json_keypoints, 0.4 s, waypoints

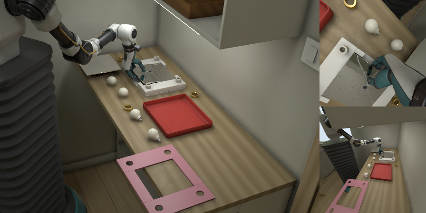R 558 -314 51, 55 -45 -70, -54 44 -71, 23, tips 15 31 125, 24 73 125, 6 65 126, -10 40 66, -21 39 59. Base. Camera -1045 -1075 1033, 77 31 -55, 41 -91 6
{"arm": {"points": [492.4, -259.4, 135.5, 570.1, -323.1, 66.5, 546.9, -304.2, 36.1], "thumb": [15.4, 31.5, 124.6], "index": [23.7, 73.4, 125.2], "middle": [6.2, 64.9, 125.7], "ring": [-9.6, 40.4, 66.4], "little": [-21.4, 39.4, 59.2]}, "base": [0.0, 0.0, 0.000]}

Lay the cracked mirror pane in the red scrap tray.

{"arm": {"points": [489.3, -256.1, 135.6, 567.2, -320.1, 67.7, 546.7, -303.5, 39.5], "thumb": [15.4, 36.0, 123.7], "index": [23.6, 72.4, 125.2], "middle": [6.1, 66.4, 124.8], "ring": [-9.6, 40.4, 66.5], "little": [-21.2, 39.3, 58.3]}, "base": [0.1, 0.0, 0.000]}
